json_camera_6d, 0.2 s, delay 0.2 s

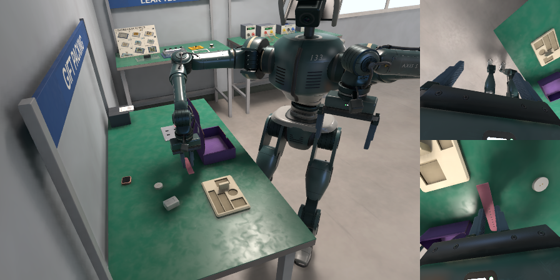R -89 96 1093, 5 84 54, -95 21 -23, 21. L 354 -5 728, 6 85 53, -84 -24 49, 110. Base. Camera 718, -6 -85 -53
{"right": {"position": [-0.089, 0.096, 1.093], "rotation": [0.308, 0.497, -0.811, -0.950, 0.209, -0.233], "gripper": 0.021}, "left": {"position": [0.354, -0.005, 0.728], "rotation": [-0.539, 0.471, -0.698, -0.840, -0.242, 0.485], "gripper": 0.110}, "base": [0.000, 0.000, 0.000]}

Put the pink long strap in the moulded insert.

{"right": {"position": [-0.030, 0.147, 1.008], "rotation": [0.308, 0.494, -0.813, -0.950, 0.209, -0.233], "gripper": 0.019}, "left": {"position": [0.354, -0.005, 0.728], "rotation": [-0.539, 0.471, -0.698, -0.840, -0.243, 0.485], "gripper": 0.110}, "base": [0.000, 0.000, 0.000]}
